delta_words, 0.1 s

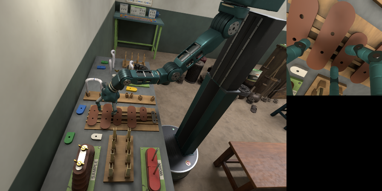R -97 623 586, 0 100 0, 100 0 8, 67, tips 0 -60 153, 28 16 152, -29 16 152. Base. Camera 699, 10 64 76, 99 -16 0

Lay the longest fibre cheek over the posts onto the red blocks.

R left 1 down 9 near 1 open 1t500500500i500500500m500500500 B500500500
